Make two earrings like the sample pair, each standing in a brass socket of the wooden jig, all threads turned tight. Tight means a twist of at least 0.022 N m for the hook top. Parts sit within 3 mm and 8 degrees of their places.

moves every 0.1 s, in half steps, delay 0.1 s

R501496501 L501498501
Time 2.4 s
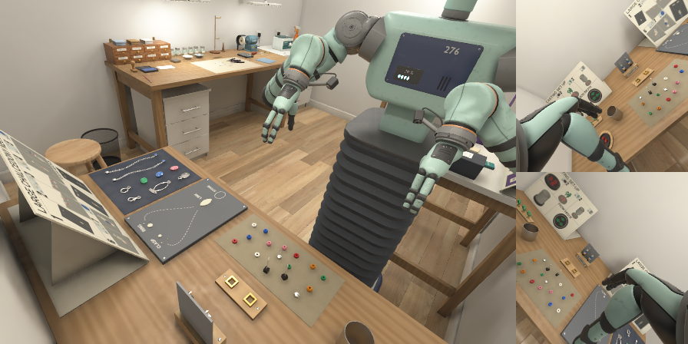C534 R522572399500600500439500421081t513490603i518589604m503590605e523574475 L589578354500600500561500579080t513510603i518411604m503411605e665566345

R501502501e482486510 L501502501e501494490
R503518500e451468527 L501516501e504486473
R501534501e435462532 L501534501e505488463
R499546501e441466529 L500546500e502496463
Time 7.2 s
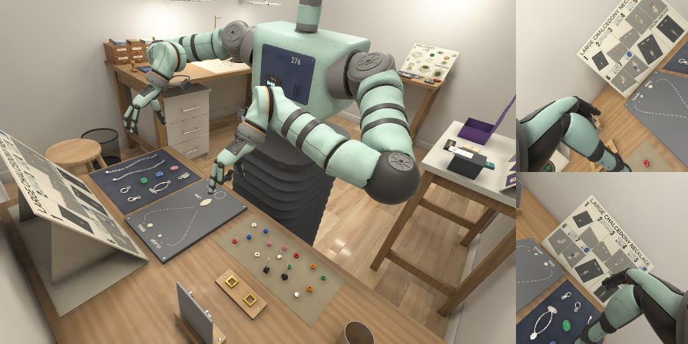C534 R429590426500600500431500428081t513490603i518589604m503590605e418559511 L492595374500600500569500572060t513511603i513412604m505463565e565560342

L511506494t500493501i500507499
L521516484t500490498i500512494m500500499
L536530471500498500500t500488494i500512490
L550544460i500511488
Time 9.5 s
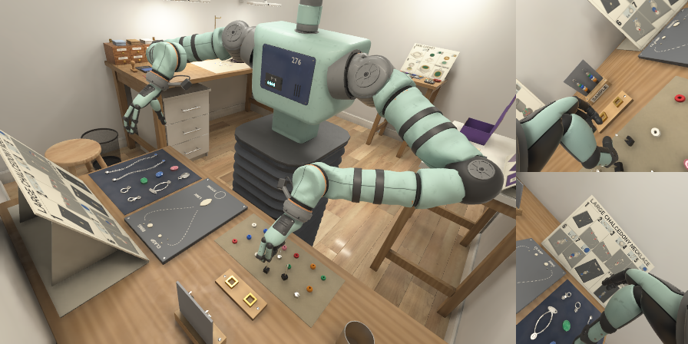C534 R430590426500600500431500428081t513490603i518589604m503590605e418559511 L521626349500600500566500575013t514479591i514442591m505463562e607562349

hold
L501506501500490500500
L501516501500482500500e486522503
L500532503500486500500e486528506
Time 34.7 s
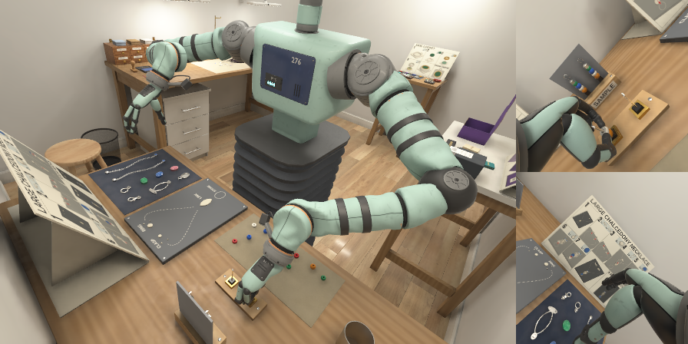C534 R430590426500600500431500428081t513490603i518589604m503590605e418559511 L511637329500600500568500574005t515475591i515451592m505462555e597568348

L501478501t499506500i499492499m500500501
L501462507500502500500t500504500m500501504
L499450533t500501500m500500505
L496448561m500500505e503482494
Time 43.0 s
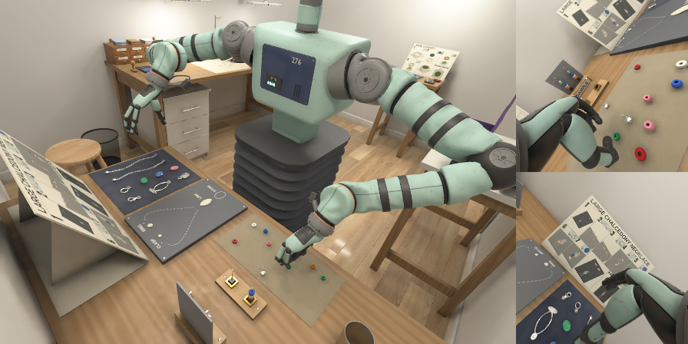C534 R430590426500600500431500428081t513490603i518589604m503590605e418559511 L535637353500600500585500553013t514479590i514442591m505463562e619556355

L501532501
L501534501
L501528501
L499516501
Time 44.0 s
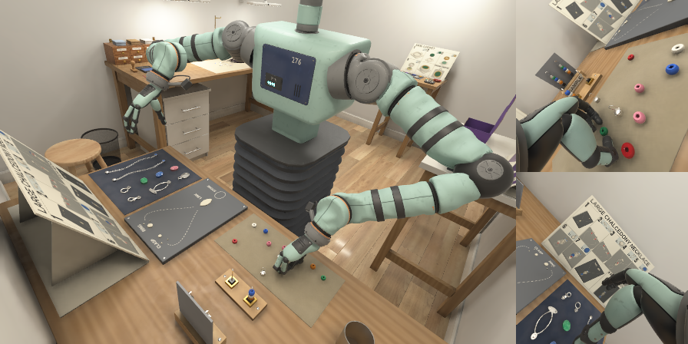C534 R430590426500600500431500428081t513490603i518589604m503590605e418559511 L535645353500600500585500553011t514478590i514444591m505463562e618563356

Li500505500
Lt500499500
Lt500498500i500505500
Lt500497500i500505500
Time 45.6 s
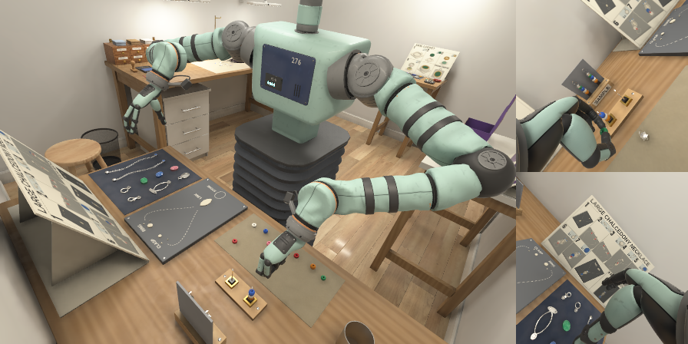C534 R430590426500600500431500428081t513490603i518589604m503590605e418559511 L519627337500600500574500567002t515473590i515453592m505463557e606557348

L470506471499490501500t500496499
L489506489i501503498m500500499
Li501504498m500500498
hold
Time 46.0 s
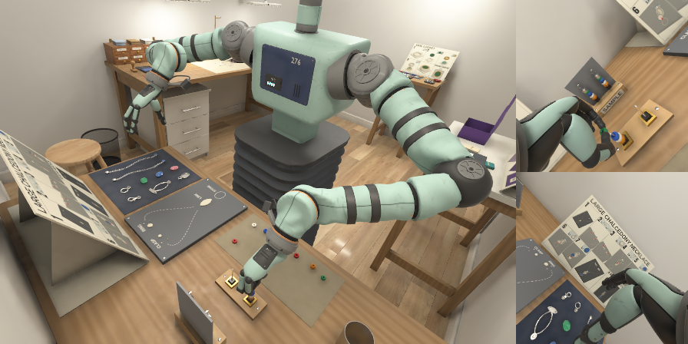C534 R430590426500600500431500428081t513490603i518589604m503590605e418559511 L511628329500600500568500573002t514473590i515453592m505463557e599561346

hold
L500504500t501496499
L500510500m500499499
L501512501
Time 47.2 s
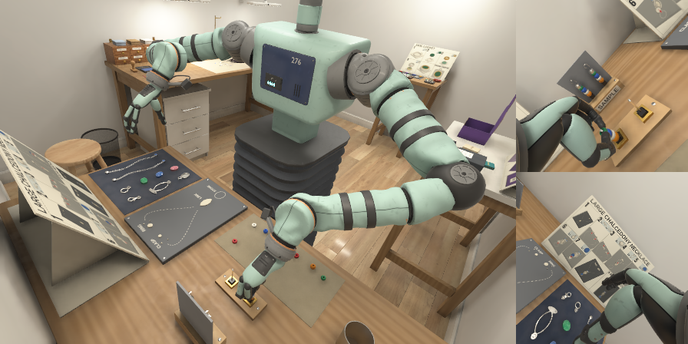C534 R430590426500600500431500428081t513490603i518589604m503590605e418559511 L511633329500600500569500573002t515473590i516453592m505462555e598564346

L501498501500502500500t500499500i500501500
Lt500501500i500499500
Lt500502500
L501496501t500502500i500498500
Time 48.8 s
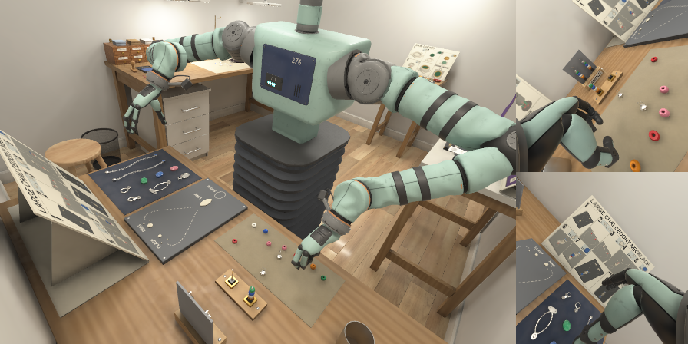C534 R430590426500600500431500428081t513490603i518589604m503590605e418559511 L547633352500600499578501562013t514479591i515443592m505464562e626546358

L530524521501504499500
L511514508
L504502501
hold
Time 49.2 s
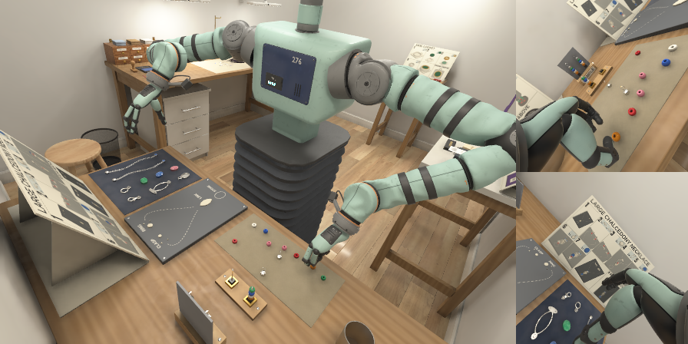C534 R430590426500600500431500428081t513490603i518589604m503590605e418559511 L551637354500600500580500561013t514479591i515443592m505464562e627547359

hold
L500516503
L500534503
L501536501
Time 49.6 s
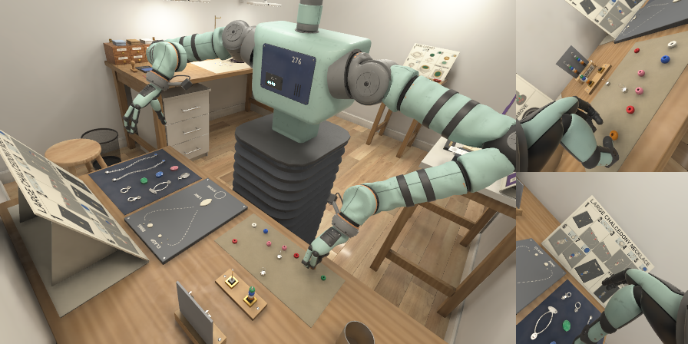C534 R430590426500600500431500428081t513490603i518589604m503590605e418559511 L551639354500600500579500561013t514479591i515443592m505464562e627548359

L501528501
L500514503
hold
hold
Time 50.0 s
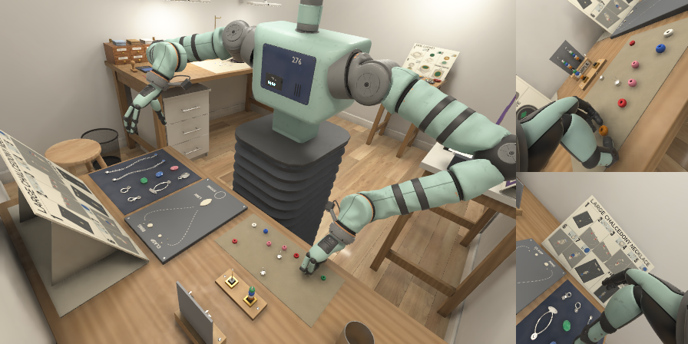C534 R430590426500600500431500428081t513490603i518589604m503590605e418559511 L551645354500600500579500561013t514479591i515443592m505464562e627554360

Lt500497500i500503500
Lt500495500i500505500
L500498500i500505500
Li500505500
Lt500498500i501505500
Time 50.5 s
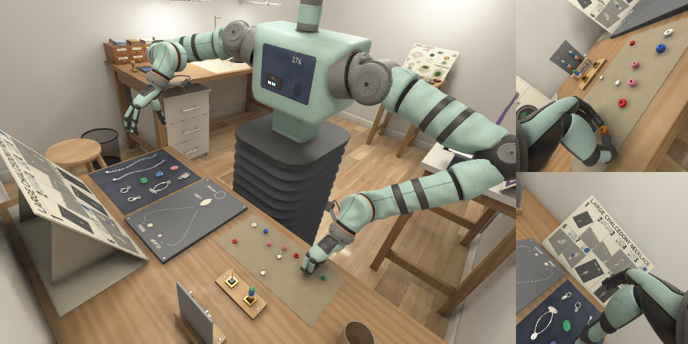C534 R430590426500600500431500428081t513490603i518589604m503590605e418559511 L551645354500600500579500561007t514475591i515447592m505464562e627554360

Lt500498500i501505500
Lt500502500i500501500
Lt500499499i500502499m500500499
L501496501t500498498i500503498m500500497
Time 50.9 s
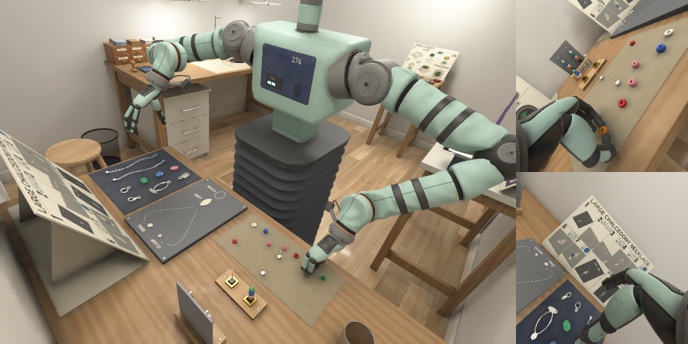C534 R430590426500600500431500428081t513490603i518589604m503590605e418559511 L551645354500600500579500561005t514476591i515450592m505464562e627554360

L501482501
L497464500t501496498i501504498m500500497
L479450496500498500500t501496499m500500497
L455444489500496500500
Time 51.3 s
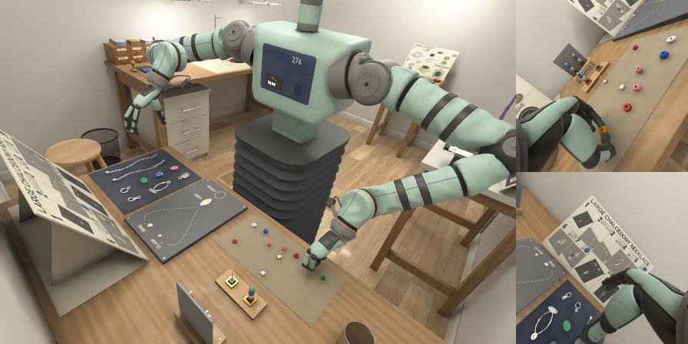C534 R430590426500600500431500428081t513490603i518589604m503590605e418559511 L550640354500600500579500561003t514474590i515451591m506463559e627551360

L429454481500494500500m500500497
L411468474500492500500e446538467
L403476470500492500500e435544464
L402476471499490501500m500499498e428546468
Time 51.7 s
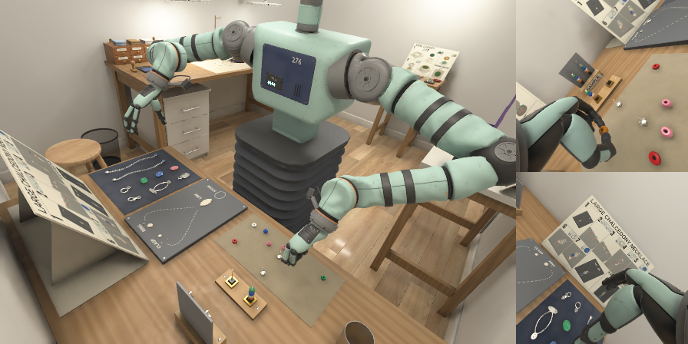C534 R430590426500600500431500428081t513490603i518589604m503590605e418559511 L531631348501600500576499566003t515474590i516451591m506463555e615556352

L402474471499490501500
L404474473500490500500
L405478474500490500500
L413484477499492501500
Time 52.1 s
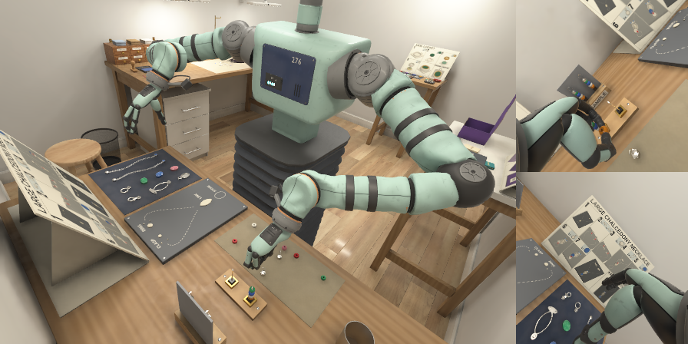C534 R430590426500600500431500428081t513490603i518589604m503590605e418559511 L512627342501600501571499571004t515474590i516451591m506462554e602563348

L440496484
L467506490499498501500
L487506496
hold
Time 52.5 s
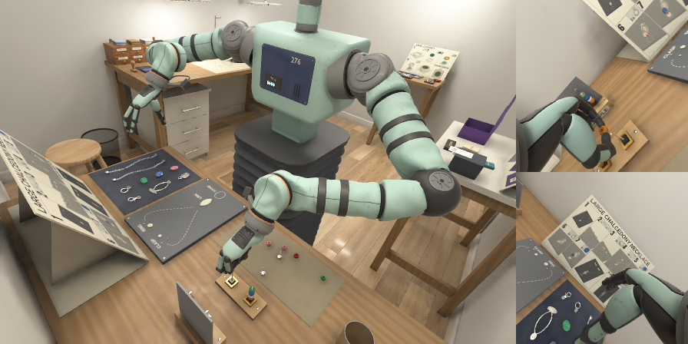C534 R430590426500600500431500428081t513490603i518589604m503590605e418558511 L499627339500600500568500573004t515474590i516451591m506462554e589569346

hold
hold
L501504501
L504512501
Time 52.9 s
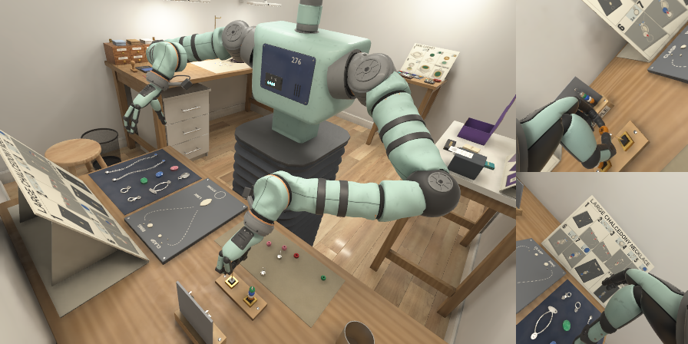C534 R430590426500600500431500428081t513490603i518589604m503590605e418559511 L500627339500600500569500573004t515474590i516451591m506462554e589569346

L504518501
L501522501
L501530501
L501536501
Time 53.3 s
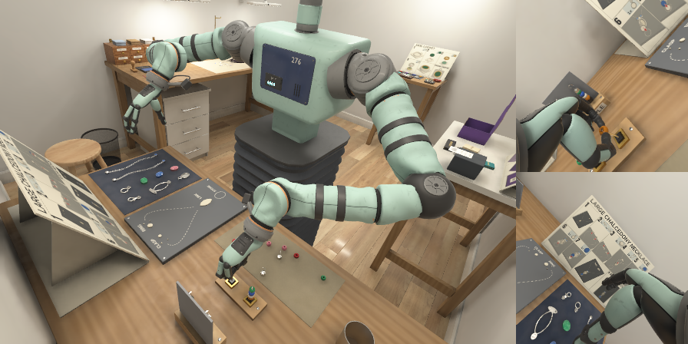C534 R430590426500600500431500428081t513490603i518589604m503590605e418559511 L500633339500600500568500573004t515474590i516451591m506462554e589571347

L501534501
L501526501
L501512501
hold
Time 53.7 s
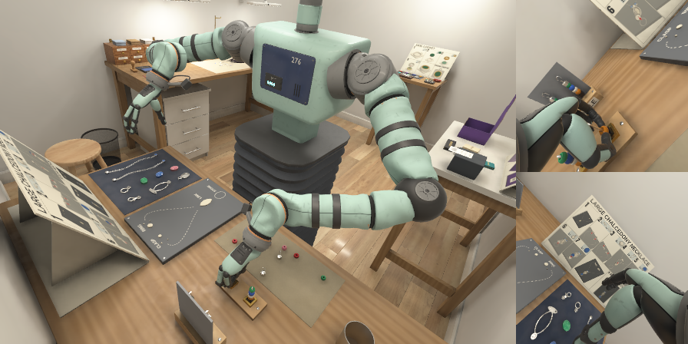C534 R430590426500600500431500428081t513490603i518589604m503590605e418559511 L500640339500600500569500573004t515474590i516451591m506462554e588575349

hold
Lt501497499i500503499
L501496501500502500500t500499500i500501500
Lt500501500i500499500
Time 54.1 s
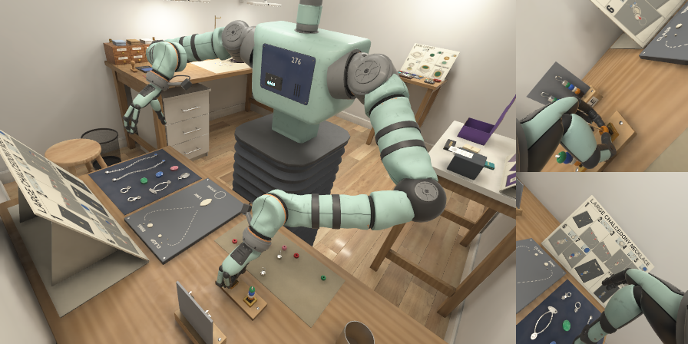C534 R430590426500600500431500428081t513490603i518589604m503590605e418559511 L500640339500600500569500572004t515474590i515451592m506462554e588575349

Lt500502500i500499500
Lt500502500i500498500
L501494501t500503500i500497500e497492494
L501480501t499505500i499493499m500500501
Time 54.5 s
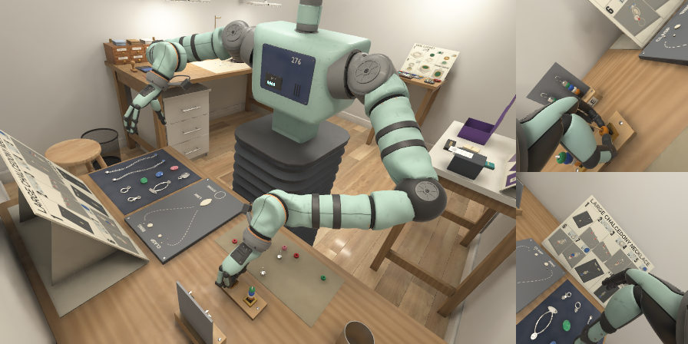C534 R430590426500600500431500428081t513490603i518589604m503590605e418559511 L500640339500600500569500572007t515476590i515449592m506462554e588575349

L503464503500498500500t499503500i499494500m500501504
L503442514t500501500i499495500m500501506
L507430530500502500500m500501506
L516452561500506500500m500500504
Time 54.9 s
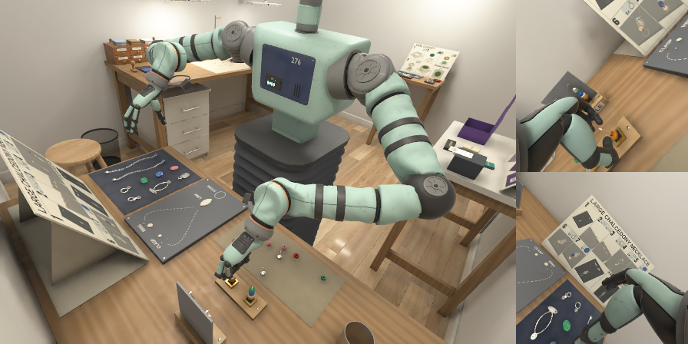C534 R430590426500600500431500428081t513490603i518589604m503590605e418559511 L500628342500600500569500572013t514479590i514443591m506464559e590570347

L524486587500508500500m500500503
L527506599500510500500
L527516602501510499500e506532517
L527520602501510499500e502536521
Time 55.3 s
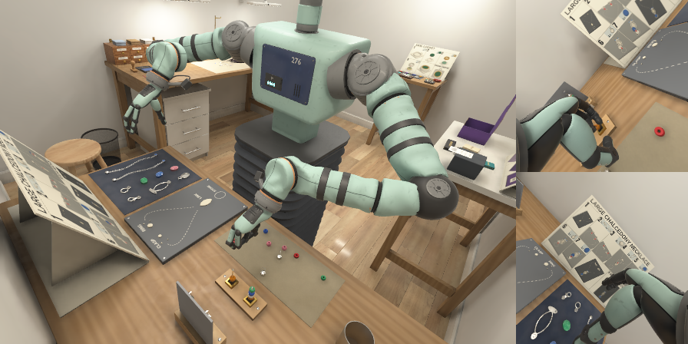C534 R430590426500600500431500428081t513490603i518589604m503590605e418559511 L505628359500600499573501568013t514479590i514442591m506464562e592573349

L527520599500510500500e503544528
L527518596500510500500
L524518587501510499500
L516520561
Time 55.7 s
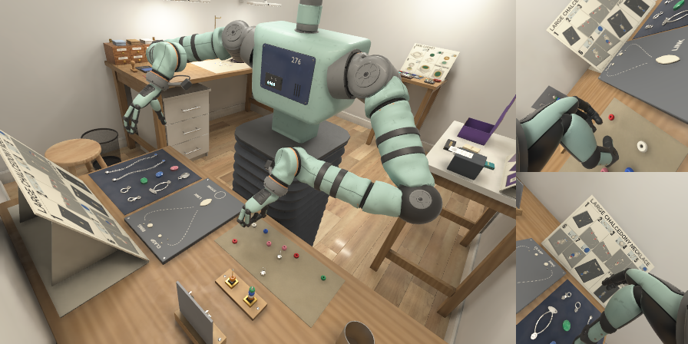C534 R430590426500600500431500428081t513490603i518589604m503590605e418559511 L511633381500600499578501562013t514479590i514442591m506464562e593582355

L509522531500502500500
L504514513
hold
hold
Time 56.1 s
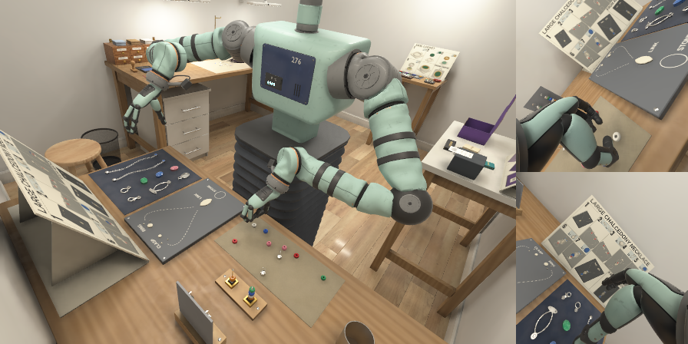C534 R430590426500600500431500428081t513490603i518589604m503590605e418559511 L512636387500600500579500561013t514479590i514442591m506464562e593588360

hold
L501516499
L501534499
L501536501e497504500
L501528501
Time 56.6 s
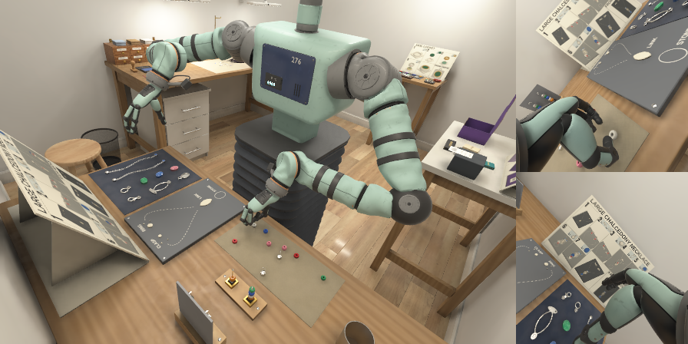C534 R430590426500600500431500428081t513490603i518589604m503590605e418559511 L512641387500600500579500561013t514479590i514442591m506464562e594589360

L501516501
hold
hold
hold
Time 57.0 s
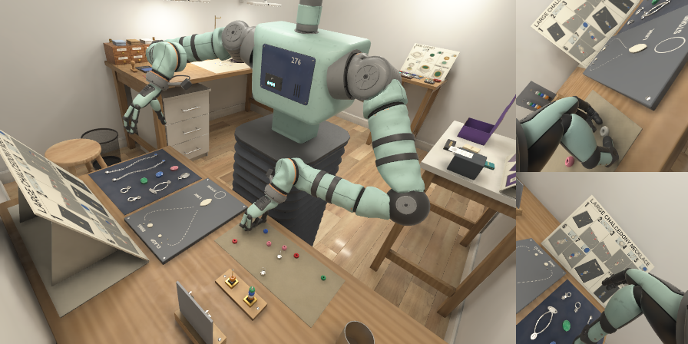C534 R430590426500600500431500428081t513490603i518589604m503590605e418559511 L512645387500600500579500561013t514479590i514442591m506464562e593589360

hold
Lt500495500i500505500
hold
hold
Li500505500
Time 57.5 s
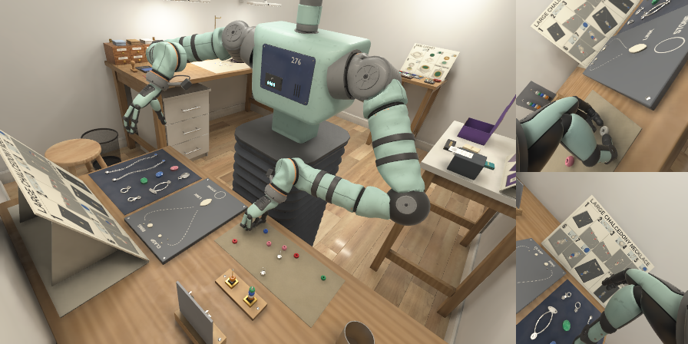C534 R430590426500600500431500428081t513490603i518589604m503590605e418559511 L512645387500600500579500561007t514475590i515446591m506464562e593589360

Li500505500
Lt500499500
Lt500498500i500503500
Lt500500499i500501499
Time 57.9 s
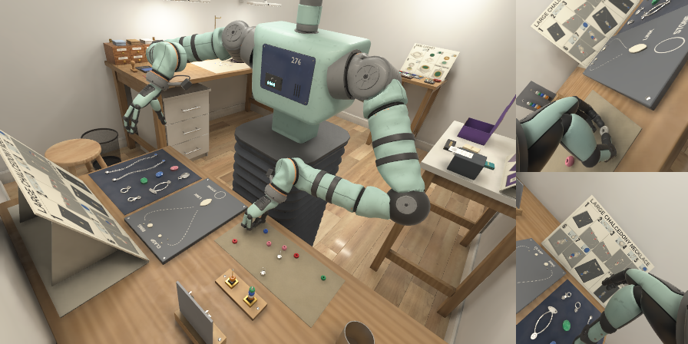C534 R430590426500600500431500428081t513490603i518589604m503590605e418559511 L512645387500600500579500561004t514474591i515450592m506464562e593589360

Lt501498498i501503498m500500498
Lm500500497
L501488501t501496499i501504499
L501468501m500500497
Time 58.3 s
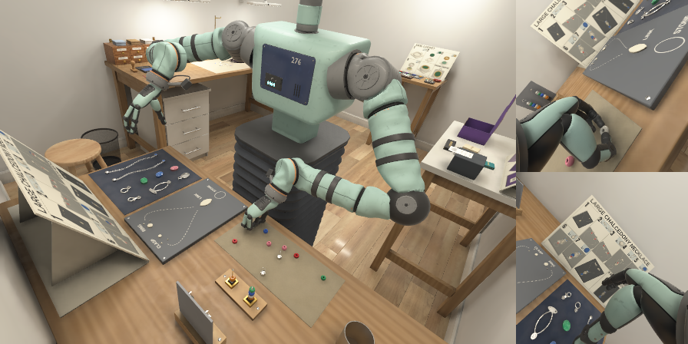C534 R430590426500600500431500428081t513490603i518589604m503590605e418559511 L512644387500600500579500561003t515474590i516451591m506464560e593589360

L497452483m500500497
L490442453500496500500t500496499i500504499
L481444425500492500500m500500497e494448458
L476458404500490500500e492440456
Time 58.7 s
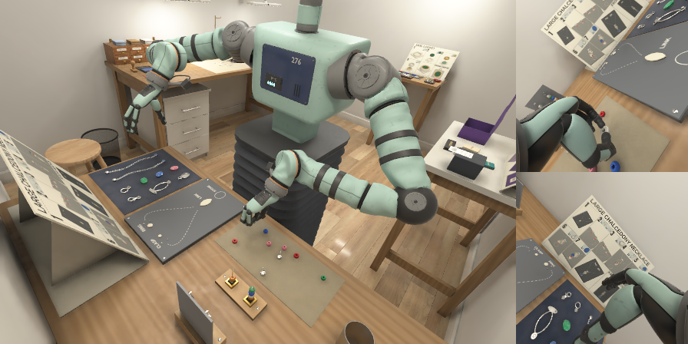C534 R430590426500600500431500428081t513490603i518589604m503590605e418559511 L511634380500600500578500563003t515473590i515452592m506464557e593585357

L473468393500488500500e492442462
L473470390500488500500
L472472391499488501500i501504498m500499499
L475476394499490501500
